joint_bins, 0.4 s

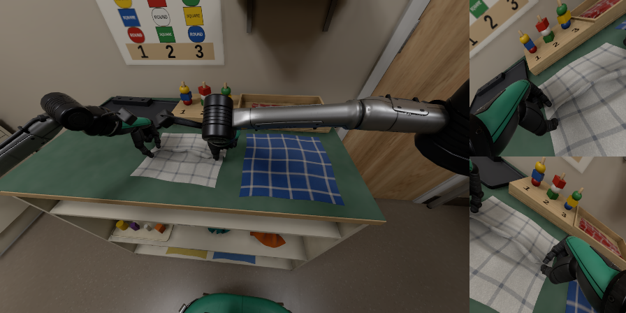R joints 110 14 -97 102 -123 78 -84, 521 100 17, -2 12 -99, 100 0 -2, 0, tips 17 40 123, 18 55 125, 7 45 62, -10 43 56, -22 41 51. L joints 34 69 -13 117 63 -68 29, 542 307 16, 1 -12 -99, -100 8 -2, 18, tips 15 -18 124, 16 -60 126, 6 -43 74, -10 -40 66, -21 -39 60. Torso joints 141. Base. Head 6 31. Camera 204 9 356, 68 8 -73, 9 -100 -3

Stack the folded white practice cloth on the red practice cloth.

128 128 128 128 128 128 128 0 128 128 128 128 128 128 128 128 128 128 128 128 128 128 128 125 130 130 130 129 129 129 40 128 128 128 128 133 128 128 128 128 128 128 128 128 128 128 128 128 128 128 128 128
